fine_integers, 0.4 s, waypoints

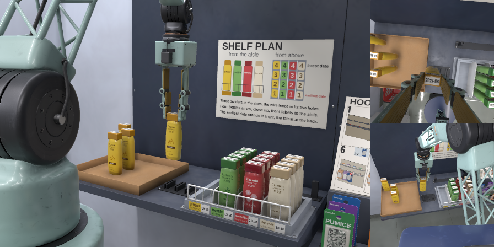R 746 177 261, 2 2 -100, -5 -100 -2, 48. Base. Camera -308 -500 453, 84 51 -18, 52 -86 2
74641,17679,26090,-31220,724,-241,4846,0,0,0

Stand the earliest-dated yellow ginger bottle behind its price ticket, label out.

67194,4442,26060,-31397,65,-5,4235,-12,-2,2
